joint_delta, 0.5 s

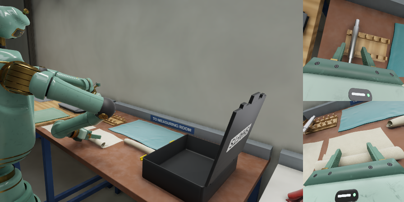R joints 74 28 -129 123 26 -123 -14, 428 -133 31, 91 0 -41, 0 -100 0, 78. L joints 87 23 -95 75 71 -72 84, 668 130 99, 57 1 -82, 0 -100 -1, 48. Torso joints 328. Base. Camera -206 -1066 509, 75 62 -24, 65 -76 4

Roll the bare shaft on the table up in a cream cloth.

R510494495483499526491500 B500500500
